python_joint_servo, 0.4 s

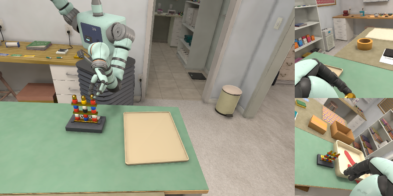R joints 151 47 -85 89 -108 112 -142, 405 4 474, 0 0 -100, 100 0 0, 81, tips 13 -10 103, 18 89 104, 3 90 105. L joints 35 13 29 123 25 -129 113, 498 452 161, 64 -2 -77, -3 -100 0, 5, tips 14 -27 105, 14 -50 106, 5 -37 54. Torso joints 238. Base. Camera 882 936 536, -73 -44 -53, -56 82 9
right.servo_j([2.628, 0.819, -1.486, 1.548, -1.882, 1.947, -2.485])
right.gripper.move(0.081)
right.move_thumb(0.013, -0.010, 0.103)
right.move_index(0.018, 0.089, 0.104)
right.move_middle(0.003, 0.090, 0.105)
left.servo_j([0.617, 0.234, 0.498, 2.149, 0.440, -2.256, 1.970])
left.gripper.move(0.005)
left.move_thumb(0.014, -0.027, 0.105)
left.move_index(0.014, -0.050, 0.106)
left.move_middle(0.005, -0.037, 0.054)
torso.move(0.238)
base.move(0.000, 0.000, 0.000)

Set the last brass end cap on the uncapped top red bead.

left.servo_j([0.604, 0.235, 0.494, 2.146, 0.436, -2.238, 1.971])
left.gripper.move(0.000)
left.move_thumb(0.015, -0.036, 0.102)
left.move_index(0.015, -0.041, 0.103)
left.move_middle(0.005, -0.037, 0.055)
